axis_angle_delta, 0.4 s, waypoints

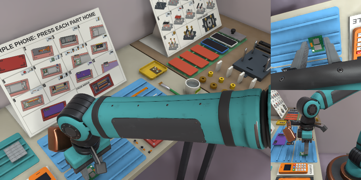R 545 31 31, 0 0 -100, 36 93 0, 34. Camera 264 336 702, 32 -66 -68, -90 -44 0

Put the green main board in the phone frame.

position: 0.1 0.0 -0.9; rotation: 0.72 0.69 0.00 0.1; gripper: 3.1
